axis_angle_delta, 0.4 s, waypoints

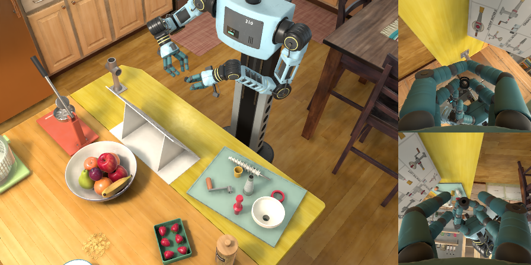R 357 -163 233, 14 70 -70, -99 11 -9, 40, tips 19 -28 131, 19 28 131, -19 28 131, -19 -28 131. L 373 -81 206, 32 -74 -58, 82 -9 57, 0, tips 19 8 126, 19 -3 123, -19 -14 130, -19 14 130. Base. Camera 1328 684 1360, -51 -38 -77, -61 79 1

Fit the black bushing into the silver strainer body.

right position: 0.1 0.1 0.0; rotation: -0.88 0.48 0.07 0.1; gripper: 4.1; thumb: 0.0 0.0 0.0; index: 0.0 0.0 0.0; middle: 0.0 0.0 0.0; ring: 0.0 -0.1 0.0
left position: 0.1 0.1 0.0; rotation: -0.97 -0.26 0.02 0.1; gripper: 0.4; thumb: 0.0 0.1 0.1; index: 0.0 0.0 0.1; middle: 0.0 1.7 -0.7; ring: 0.0 -1.7 -0.7
base: 0.1 -1.4 0.0
